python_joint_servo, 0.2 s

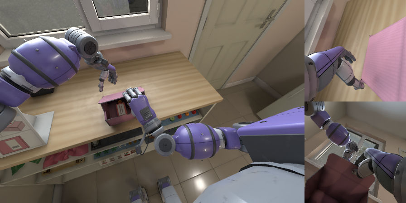R joints 33 39 -75 125 -85 -62 100, 397 -12 1049, 91 28 -30, 29 9 95, 0, tips 16 46 122, 22 59 124, 5 57 125, -13 55 121. L joints 88 24 -74 80 63 -81 11, 542 68 999, -18 33 -93, -72 59 35, 78, tips 15 0 124, 21 -93 125, 4 -93 125, -12 -93 122. Torso joints 504. Base. Head -18 54. Camera 112 -23 1389, 56 -18 -81, -31 -95 0
right.servo_j([0.582, 0.689, -1.317, 2.183, -1.485, -1.083, 1.744])
right.gripper.move(0.000)
right.move_thumb(0.016, 0.046, 0.122)
right.move_index(0.022, 0.059, 0.124)
right.move_middle(0.005, 0.057, 0.125)
right.move_ring(-0.013, 0.055, 0.121)
left.servo_j([1.539, 0.414, -1.288, 1.402, 1.096, -1.421, 0.184])
left.gripper.move(0.078)
left.move_thumb(0.015, 0.000, 0.124)
left.move_index(0.021, -0.093, 0.125)
left.move_middle(0.004, -0.093, 0.125)
left.move_ring(-0.012, -0.093, 0.122)
torso.move(0.504)
base.move(0.000, 0.000, 0.000)
head.move(-0.314, 0.945)

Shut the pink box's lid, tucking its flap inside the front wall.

right.servo_j([0.582, 0.687, -1.318, 2.182, -1.487, -1.084, 1.747])
right.move_thumb(0.019, 0.075, 0.106)
right.move_index(0.020, 0.043, 0.118)
right.move_middle(0.005, 0.047, 0.120)
right.move_ring(-0.012, 0.049, 0.119)
left.servo_j([1.572, 0.252, -1.345, 1.197, 1.133, -1.453, -0.070])
left.move_thumb(0.015, 0.001, 0.124)
left.move_middle(0.004, -0.093, 0.126)
